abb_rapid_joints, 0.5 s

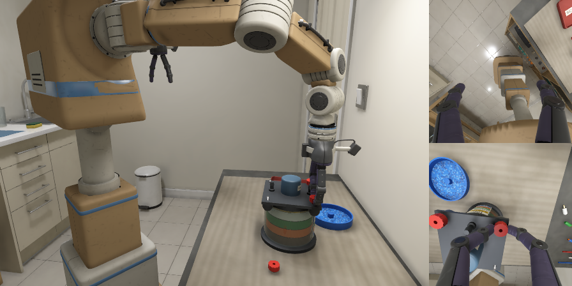R joints 94 71 -120 75 -64 8 -124, 326 -582 169, 0 1 -100, -78 -63 -1, 18, tips 0 -17 146, 0 18 146. L joints 128 13 -95 105 -83 36 -88, 327 117 444, 0 0 -100, 0 -100 0, 126, tips 0 75 146, 0 -74 147. Torso joints 671. Base. Camera -256 -869 467, 64 72 -25, 75 -67 -2
T_ROB_R: MoveAbsJ [93.9,71.2,-120.2,74.9,-64.2,8.2,-123.5], vmax, fine, tool0;
T_ROB_R: g_MoveTo 18.3;
T_ROB_R: Set_thumb [0.0,-17.3,145.7];
T_ROB_R: Set_index [0.0,17.6,145.9];
T_ROB_L: MoveAbsJ [127.5,13.4,-95.3,105.2,-83.5,36.0,-87.7], vmax, fine, tool0;
T_ROB_L: g_MoveTo 126.1;
T_ROB_L: Set_thumb [0.0,74.6,146.0];
T_ROB_L: Set_index [0.0,-74.0,146.6];
Set_torso [670.7];
Set_base [0.0,0.0,0.0];

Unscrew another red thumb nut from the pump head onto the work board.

T_ROB_R: MoveAbsJ [94.7,71.2,-121.2,75.1,-63.9,8.4,-134.5], vmax, fine, tool0;
T_ROB_R: g_MoveTo 3.8;
T_ROB_R: Set_thumb [0.0,-4.9,141.0];
T_ROB_R: Set_index [0.0,-0.1,139.2];
T_ROB_L: MoveAbsJ [127.5,13.3,-95.3,105.1,-83.5,36.0,-87.7], vmax, fine, tool0;
Set_base [0.1,0.0,0.0];
